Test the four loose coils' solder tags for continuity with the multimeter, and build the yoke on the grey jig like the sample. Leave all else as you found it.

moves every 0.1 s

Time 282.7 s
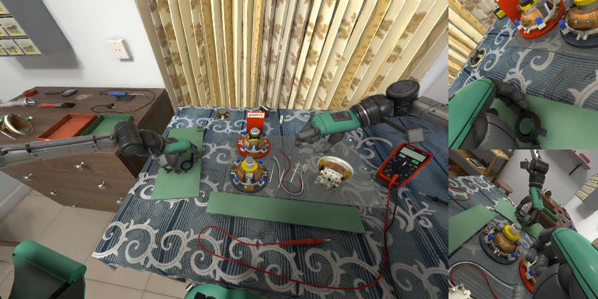C547 R549594333465594501406465502022t517521606i517573608m506544574r490540566l478539559e605549255 L458616339500600499436499423050t515486624i524421626m506421625r490460566l478461560e378538273 E518536

Lt500497500i500501500m500501500
Lt500494499i500503499m500502499r500500498l501500498
Lt500497500i500505500m500504500r501500500l501500500
L500500500i500505500m500505500r500500501
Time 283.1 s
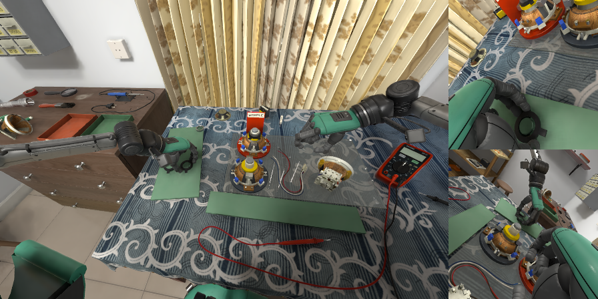C547 R549594333465594501406465502022t517521606i517573608m506544574r490540566l478539559e605549255 L458616339500600499436499423040t515481624i524426625m506425625r490460566l479461559e378538273 E518536

Lt500501500i500499500m500499500r500500501
L500500500t500496499i500500499m500500499r500500499l500500499
Lt500492499i500501500m500501500r500500497l500500497
Lt500494500i500503500m500503500
Li499504500m500504500r500500497l501500497
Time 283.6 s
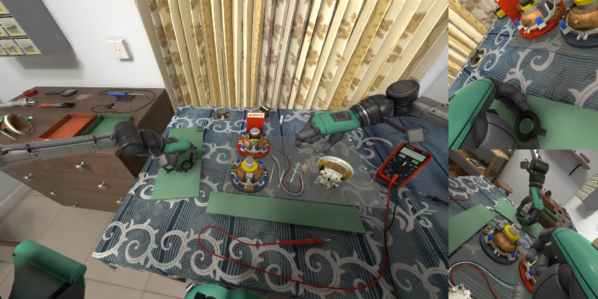C547 R549594333465594501406465502022t517521606i517573608m506544574r490540566l478539559e605549255 L458616339500600499436499423039t515479624i524425625m506424625r490460564l479461557e378538273 E518536

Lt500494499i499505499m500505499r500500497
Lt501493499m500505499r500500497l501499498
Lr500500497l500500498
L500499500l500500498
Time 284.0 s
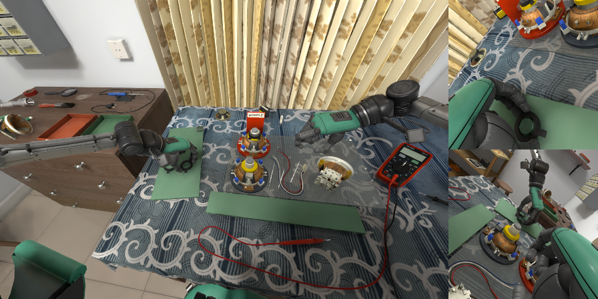C547 R549594333465594501406465502022t517521606i517573608m506544574r490540566l478539559e605549255 L458616339500600499436499423038t515480625i523427625m506426625r490460560l479461554e378538273 E518536

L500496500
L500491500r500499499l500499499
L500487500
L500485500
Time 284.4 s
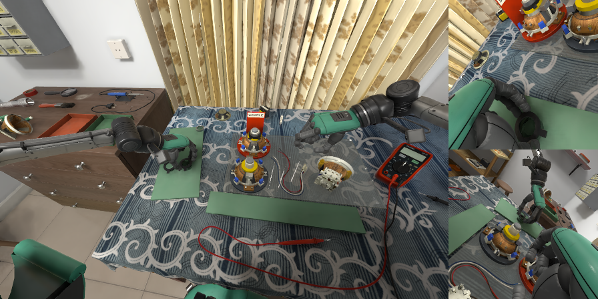C547 R549594333465594501406465502022t517521606i517573608m506544574r490540566l478539559e605549255 L458612339500600499436500423038t515480625i523427625m506426625r491459559l479460553e378538273 E518536

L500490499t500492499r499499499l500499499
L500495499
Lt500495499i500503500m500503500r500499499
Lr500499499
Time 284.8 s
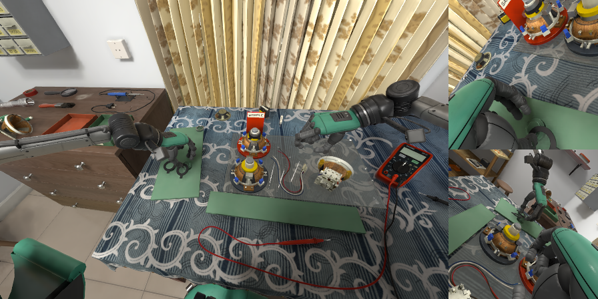C547 R549594333465594501406465502022t517521606i517573608m506544574r490540566l478539559e605549255 L458610339500600499436499423025t516471623i523431625m506431625r490459558l478459552e377538272 E518536

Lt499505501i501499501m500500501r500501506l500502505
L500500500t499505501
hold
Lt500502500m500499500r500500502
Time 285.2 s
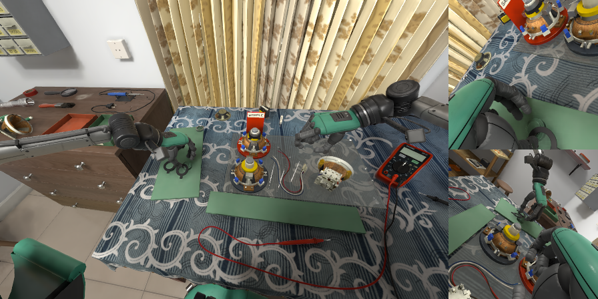C547 R549594333465594501406465502022t517521606i517573608m506544574r490540566l478539559e605549255 L458610339500600499436499423031t515476624i524430625m506430625r490460563l478461557e377538272 E518536

L494498500500501500500t500507500i500494500m500494500r500500502l501500502
L485495500500502500500t500512500i500489500m500489500r500500502
L473492500501503499500r500500502
L464490500501504498500l500500501
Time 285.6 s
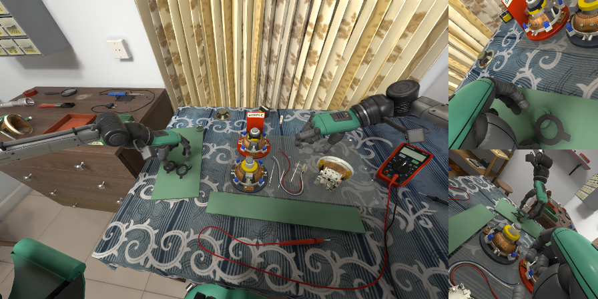C547 R549594333465594501407465502022t517521606i517573608m506544574r490540566l478539559e605549255 L451608339501600500434501425052t515486624i524420625m506420626r490460566l479461559e375539267 E518536

L467495500501504499500
L479503500
L491507500500501500500
hold
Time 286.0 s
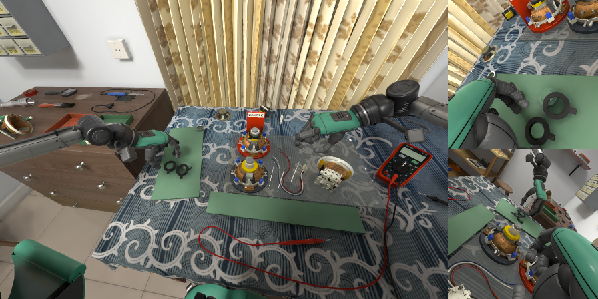C547 R549594333465594501406465502022t517521606i517573608m506544574r490540566l478539559e605549255 L443609339502600500432502427054t515488624i524419625m506419626r490460566l478461559e373540260 E518536

L499501500
hold
hold
L501505500
L501510500500501500500
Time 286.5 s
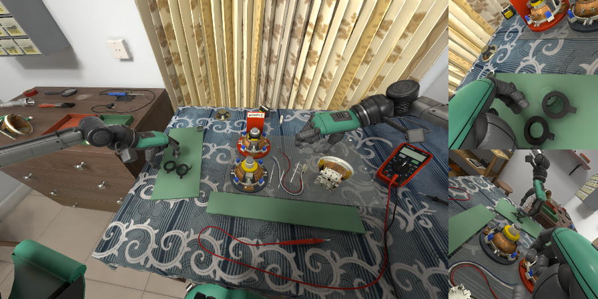C547 R549594333465594501406465502022t517521606i517573608m506544574r490540566l478539559e605549255 L443610339502600500432502427054t515488624i524419625m506419626r490460566l478461559e373540260 E518536

L500513500
L499512500
L500511500
L501509500
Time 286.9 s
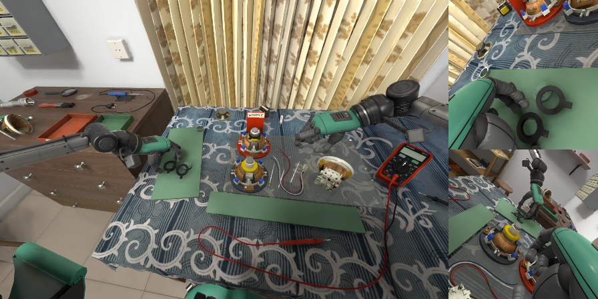C547 R549594333465594501406465502022t517521606i517573608m506544574r490540566l478539559e606549255 L443615339502600500431502428054t515488624i524419625m506419626r490460566l478461559e374540262 E518536

L501505500
hold
hold
Lt500496500i500503500m500503500
Lt500491500i500508500m500509500
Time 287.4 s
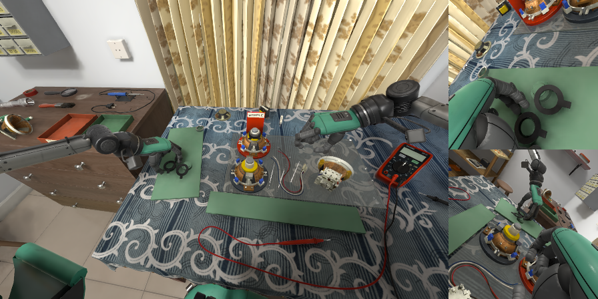C547 R549594333465594501406465502022t517521606i517573608m506544574r490540566l478539559e605549255 L443616339502600500431502428050t515486624i524421625m506421626r490460566l478461559e374540262 E518536

Lt500498500i500501500m500501500
Lt500494499i499503499m500502499r500500498l500500499
Lt500497500i500505500m500505500r499500500l501500500
Li500505500m500505500r500500501
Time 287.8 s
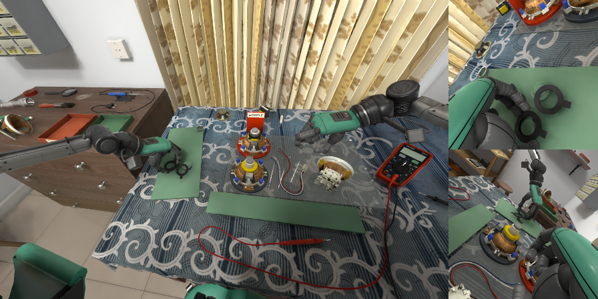C547 R549594333465594501406465502022t517521606i517573608m506544574r490540566l478539559e605549255 L443616339502600500431502428040t515481624i524426625m506426625r490460566l479461559e374540262 E518536

Lt500502500i500499500m500501500r500500501l500500501
Lt501496500i499500500r500500499l500500499
Lt501492499i500501500m500501499r500500497l500500498
Li500503500m500502499l501500497
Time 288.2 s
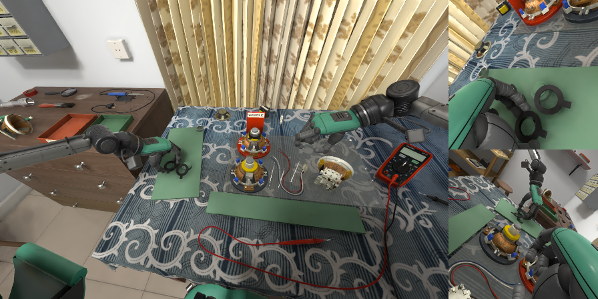C547 R549594333465594501406465502022t517521606i517573608m506544574r490540566l478539559e605549255 L443616339502600500431502428039t515480624i524425625m506426625r490460564l479461558e374540262 E518536

Lt500493499i500504499m500504499r500500497
Lr500500497l501499497
Lr500500497
Lr500500497l500500498
Lr500499497l500499498
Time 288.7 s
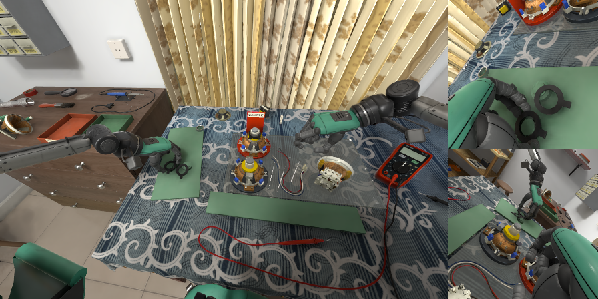C547 R549594333465594501406465502022t517521606i517573608m506544574r490540566l478539559e605549255 L443616339502600500431502428039t515480624i524426625m506426625r490460560l479460554e374540262 E518536

L500496500
L500491500
L500486500
L500485500r500499499l500499499
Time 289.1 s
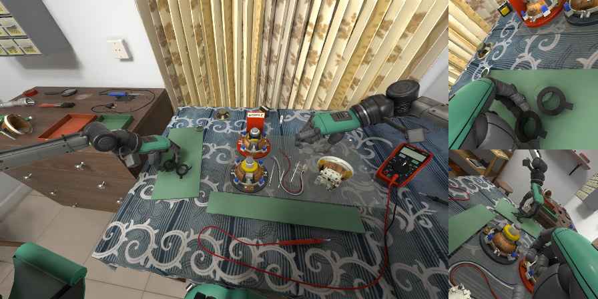C547 R549594333465594501406465502022t517521606i517573608m506544574r490540566l478539559e605549255 L443613339502600500431502428039t515480624i524426625m506426625r490459559l479459553e374540261 E518536

L500489500
hold
hold
hold
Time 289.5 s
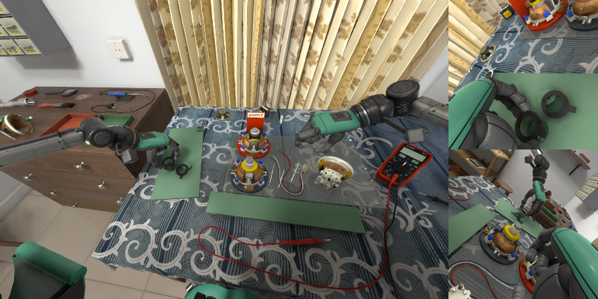C547 R549594333465594501406465502022t517521606i517573608m506544574r490540566l478539559e605549255 L443611339502600500431502428039t515480624i524426625m506426625r490458558l478458552e373539260 E518536

L507495498500502500500
L516489497500505500500
L528480495500509500500
L537475494500512500500
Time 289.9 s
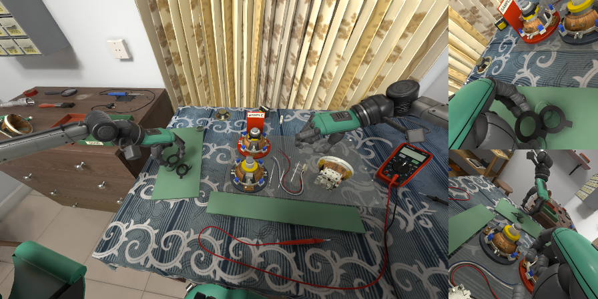C547 R549594333465594501406465502022t517521606i517573608m506544574r490540566l478539559e606549255 L451605338502600500425502434039t515480624i524426625m506426625r490458558l478458552e374539263 E518536

L544473493500514500500
L549475492499514500500
L552479491499515500500
L553482491499515499500e521488539
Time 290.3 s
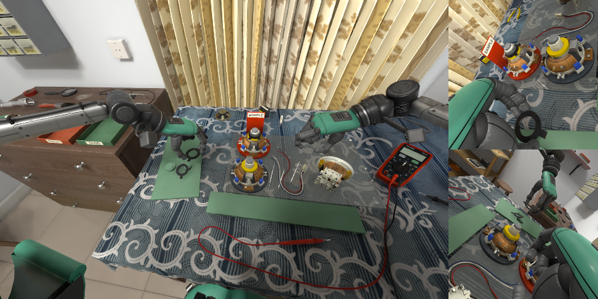C547 R549594333465594501406465502022t517521606i517573608m506544574r490540566l478539559e605549255 L470596335502600499413501450039t515480624i524426625m506426625r490458558l478458552e379537275 E518536

L554484491500515499500e525486539
L554486491500514499500e529485539
L555490490499515500500
L554494491499515500500
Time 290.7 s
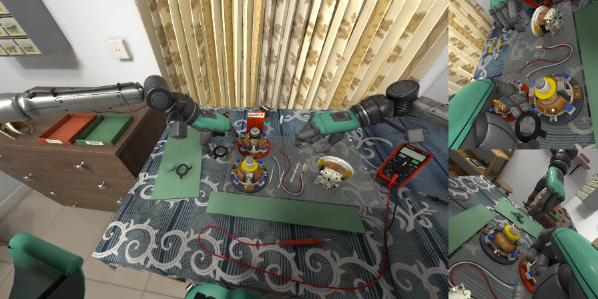C547 R549594333465594501406465502022t517521606i517573608m506544574r490540566l478539559e605549255 L492591332501600498405501469039t515480624i524426625m506426625r490458558l478458552e390531291 E518536

L553499492500514500500
L548505492500512499500
L535509494500509499500e528498520
L521510496500506499500
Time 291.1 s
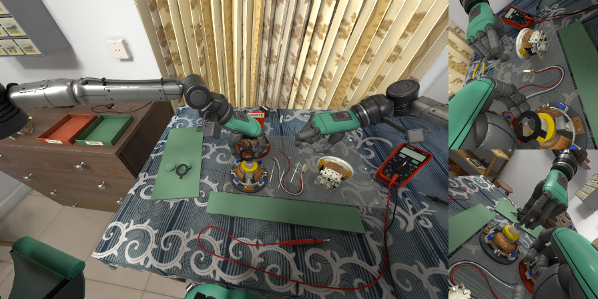C547 R549594333465594501406465502022t517521606i517573608m506544574r490540566l478539559e605549255 L508594329501600497401500484039t515480624i524426625m506426625r490458558l478458552e404530303 E518536

L508509498
L502507499
L499504500
hold
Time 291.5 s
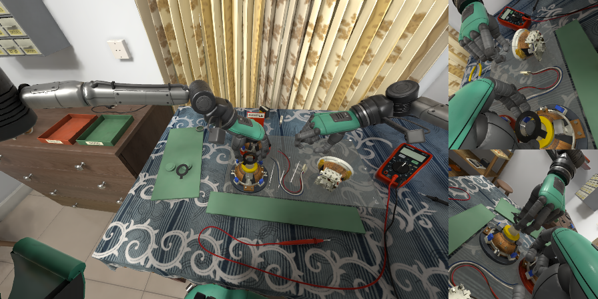C547 R549594333465594501406465502022t517521606i517573608m506544574r490540566l478539559e605549255 L510596329501600497401501485039t515480624i524426625m506426625r490458558l478458552e407530305 E518536

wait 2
L500502500
L499504500500501500500
L499506500
L499505500
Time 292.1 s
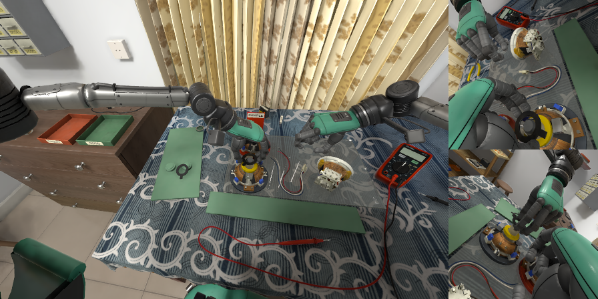C547 R549594333465594501406465502022t517521606i517573608m506544574r490540566l478539559e605549255 L509598329501600497401501486039t515480624i524426625m506426625r490458558l478458552e407531304 E518536

L500504500
hold
hold
hold
L501501500
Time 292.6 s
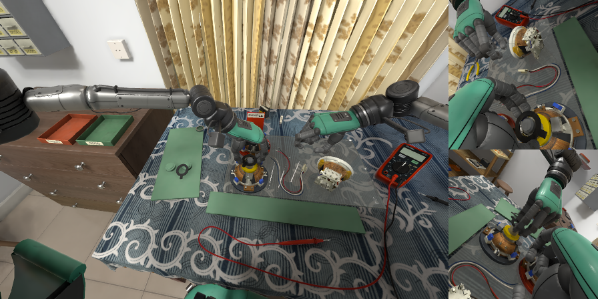C547 R549594333465594501406465502022t517521606i517573608m506544574r490540566l478539559e605549255 L510599329501600497401501486039t515480624i524426625m506426625r490458558l478458552e407531305 E518536

L501503500
L501505500
L500504500
hold
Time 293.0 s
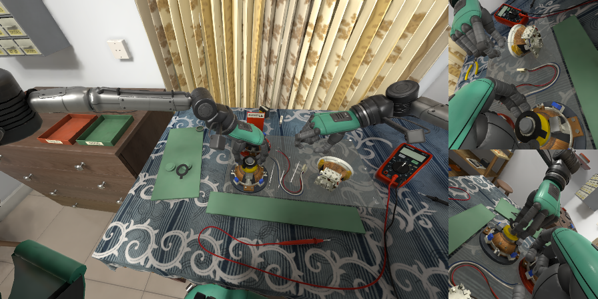C547 R549594333465594501406465502022t517521606i517573608m506544574r490540566l478539559e605549255 L510601329502600497401501486039t515480624i524426625m506426625r490458558l478458552e407532305 E518536

hold
hold
L500503499
L500506499
L499509500500501500500
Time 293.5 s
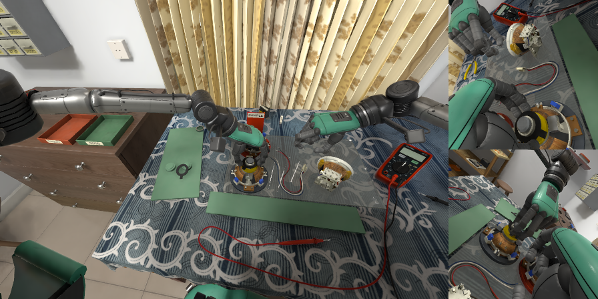C547 R549594333465594501406465502022t517521606i517573608m506544574r490540566l478539559e605549255 L510602329501600497401501486039t515480624i524426625m506426625r490458558l478458552e408533305 E518536

L499508500
hold
hold
hold
Lt501496500i500502500m500502500
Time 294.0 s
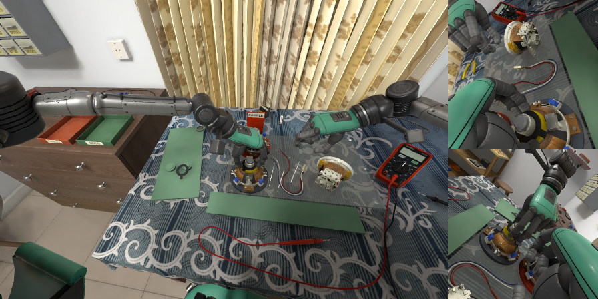C547 R549594333465594501406465502022t517521606i517573608m506544574r490540566l478539559e605549255 L510604329502600497401501487039t515480624i524426625m506427625r490458558l478458552e408534305 E518536

Lt500501500i500501500m500501500
Li500499500m500499500
Lt500502500i500498500m500498500
Lt500502500i500497500m500497500
